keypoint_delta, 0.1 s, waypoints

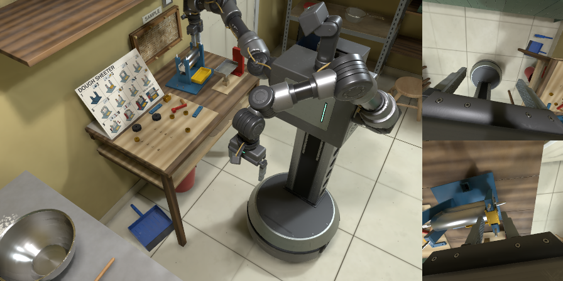R -137 1024 1743, 0 100 0, 45 0 89, 37. L 75 885 691, 0 100 0, -75 0 66, 110. Base. Camera 1213, -4 73 68, 100 5 0

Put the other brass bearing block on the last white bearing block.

R483448469506500493494500507 L500500499 B500500500
